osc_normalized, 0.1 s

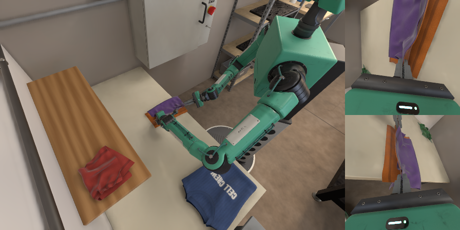R 485 25 831, 81 31 -51, 59 -41 69, 3. L 637 216 833, 49 -50 -71, -59 41 -70, 3. Base. Camera 405 824 1776, 13 -57 -81, -96 -29 5

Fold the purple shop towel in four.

[0.000, 0.007, -0.024, -0.004, -0.010, 0.000, 1.00, -0.013, 0.005, -0.020, -0.005, -0.010, 0.000, 1.00, 0.000, 0.000, 0.000]
